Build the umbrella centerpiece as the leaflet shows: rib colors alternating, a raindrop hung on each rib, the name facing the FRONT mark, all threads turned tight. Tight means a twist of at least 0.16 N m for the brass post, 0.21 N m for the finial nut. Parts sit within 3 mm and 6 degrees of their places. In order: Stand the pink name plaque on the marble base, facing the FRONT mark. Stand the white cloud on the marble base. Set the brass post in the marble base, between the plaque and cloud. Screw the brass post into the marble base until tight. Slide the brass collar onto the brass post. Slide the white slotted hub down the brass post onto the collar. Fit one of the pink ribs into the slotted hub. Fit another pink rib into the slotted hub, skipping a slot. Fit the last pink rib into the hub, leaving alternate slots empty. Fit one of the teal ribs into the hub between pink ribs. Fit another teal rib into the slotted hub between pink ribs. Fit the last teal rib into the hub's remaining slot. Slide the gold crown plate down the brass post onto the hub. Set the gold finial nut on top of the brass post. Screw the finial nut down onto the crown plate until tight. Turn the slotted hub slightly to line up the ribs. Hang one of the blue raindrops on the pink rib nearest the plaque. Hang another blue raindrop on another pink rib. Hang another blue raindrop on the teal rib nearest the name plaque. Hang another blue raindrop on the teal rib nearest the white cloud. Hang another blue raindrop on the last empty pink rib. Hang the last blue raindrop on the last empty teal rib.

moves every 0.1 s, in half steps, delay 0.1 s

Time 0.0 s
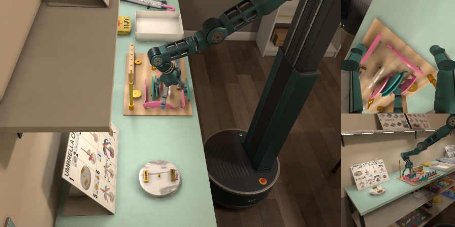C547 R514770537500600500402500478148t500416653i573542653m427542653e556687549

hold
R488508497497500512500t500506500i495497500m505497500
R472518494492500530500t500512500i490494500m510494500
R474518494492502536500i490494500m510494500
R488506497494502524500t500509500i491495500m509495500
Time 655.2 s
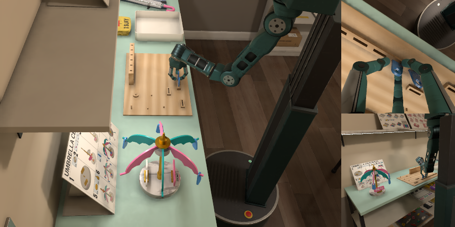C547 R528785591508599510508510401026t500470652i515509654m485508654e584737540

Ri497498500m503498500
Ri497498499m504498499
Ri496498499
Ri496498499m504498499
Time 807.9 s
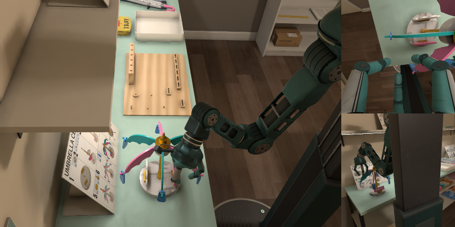C547 R523731400496600500555503583048t500473652i537521653m476514652e586714428

R450490488507438523500
R437526485509428510500
R442560486508436491500
R453574489506454477500
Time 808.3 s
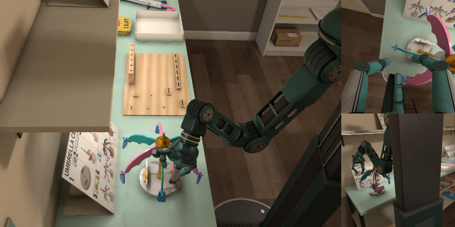C547 R514729398482598499520505598048t500473652i537521653m476514652e580711427

R474564495504474472500
R489540499502490479500
R500520500500498487500
hold
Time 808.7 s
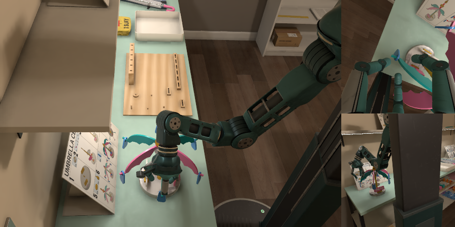C547 R507741397498600500497500600048t500473652i537521653m476514652e570705426

hold
hold
hold
hold
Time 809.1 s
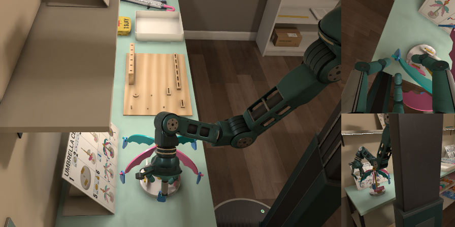C547 R508742397500600500497500600048t500473652i537521653m476514652e569705426

hold
R498500501
hold
hold
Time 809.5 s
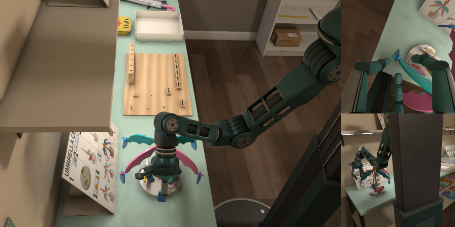C547 R507742397500600500497500600048t500473652i537521653m476514652e569705426

hold
Rt500485500i488493500
hold
Ri488493500
hold
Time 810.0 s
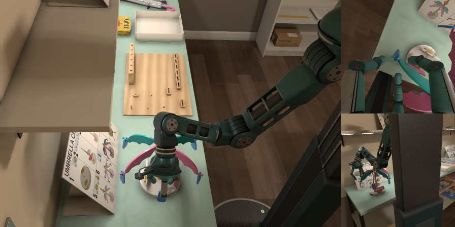C547 R507742397500600500497500600049t500460653i528516653m476514652e569704426

hold
hold
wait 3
R501508504
R500518506502502501500
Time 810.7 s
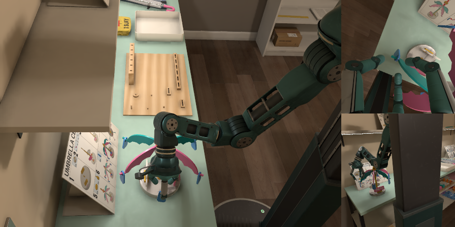C547 R507742397500600500497500600048t500458652i523514653m476514652e569704426

R500524506
R499524502500502500500
R500528500
R500534500
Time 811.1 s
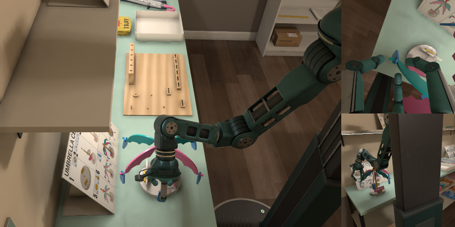C547 R507747398500600500499500600048t500458652i523514653m476514652e570705427

R500540500
R500538500
R500530500
R500520500
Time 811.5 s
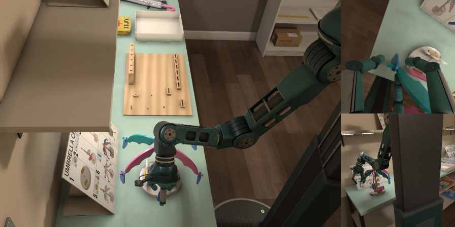C547 R507755398500600500499500600048t500458652i523514653m476514652e571706427

R500512500
hold
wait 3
Ri491495500m508495500
Ri492495501m508496501
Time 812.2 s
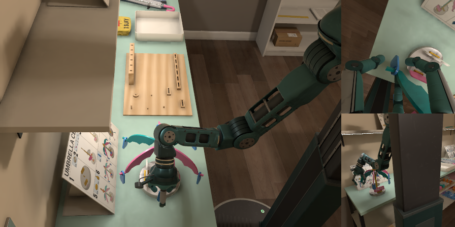C547 R507757398500600500499500600048t500458652i523514653m476514652e572706427

Ri492495501m508496501
Ri492495499m509495499
Rm507496499
hold
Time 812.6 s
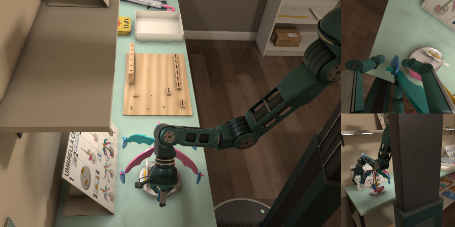C547 R507757398500600500499500600034t500458652i515508654m485509653e572706427

hold
hold
hold
R501498496
R500498494
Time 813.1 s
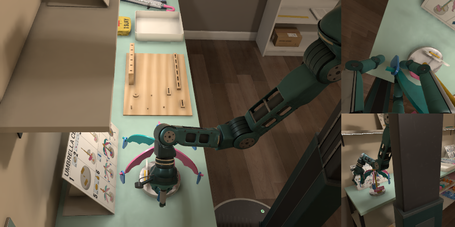C547 R507757398500600500499500600027t500458652i511506652m490506652e572706427

R500498492
R500498492
R500498492
R500498494
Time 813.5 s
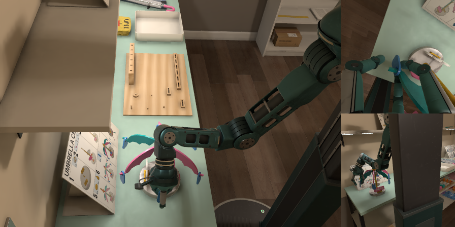C547 R507756396500600500499500600027t500458652i511506652m490506652e571706426

R500498494
R500498492
R500498492
R498500494
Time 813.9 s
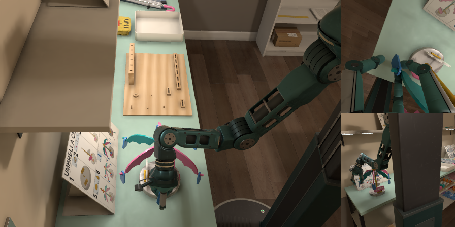C547 R507756395500600500499500600027t500458652i511506652m490506652e571706426

hold
R499500504
R500500506
R500500506
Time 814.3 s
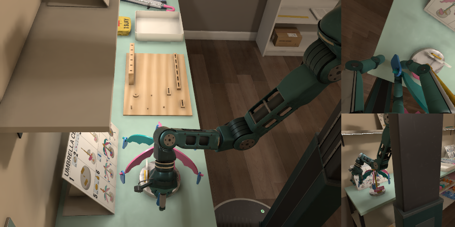C547 R507756394500600500499500600027t500458652i511506652m490506652e571706425

R502500506
R502500506
hold
hold
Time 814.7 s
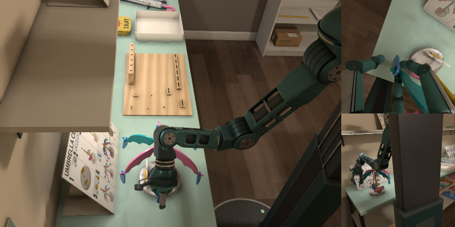C547 R507756395500600500499500600027t500458652i511506652m490506652e571706426

hold
Ri508505499m492505499
hold
Ri509505500m491505500
Ri509505501m491505501
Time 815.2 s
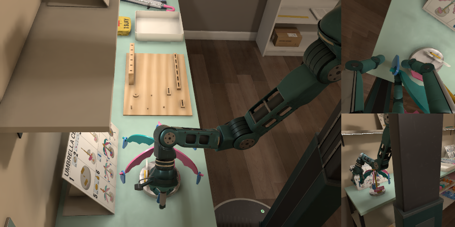C547 R507756395500600500499500600036t500458652i516509651m484509651e571706426

hold
hold
hold
hold
hold
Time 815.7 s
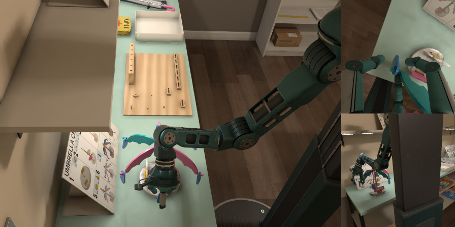C547 R507756395500600500499500600048t500458652i524514652m476514652e571706426

R500486500
R500468500
R498440501
R500418500499500502500
R505396503497504520500
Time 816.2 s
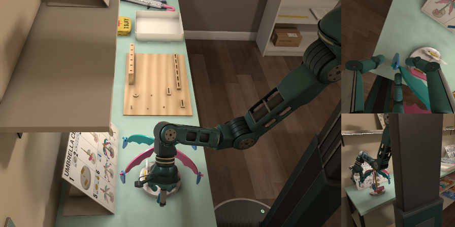C547 R507750395500600500499500600048t500458652i524514652m476514652e570706426

R513388509494508535500
R536398523493526540500
R558412539491546538500
R578444552487566525500
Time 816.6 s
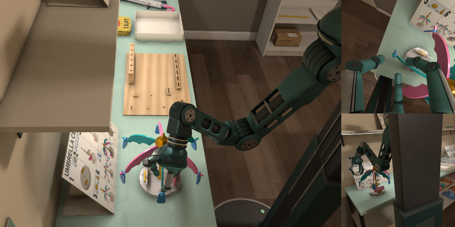C547 R509728397480598497506504600048t500458652i524514652m476514652e576709427

R592476562481580508500
R597512565476586490500
R594542562477584480500
R577570548485570469500
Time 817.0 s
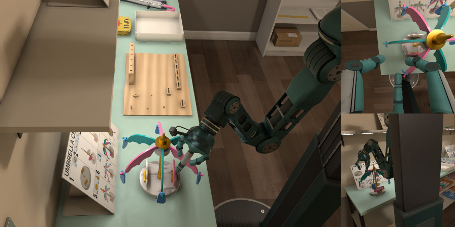C547 R526722409471596499554517583048t500458652i524514652m476514652e597718432

R553592532493550462500
R528588517500528465500
R509566508503512474500
R501534502502504485500
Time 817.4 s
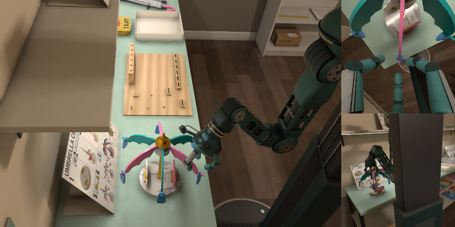C547 R539738416493600499583506555048t500458652i524514652m476514652e611720434

R498512501
R500502500
hold
hold
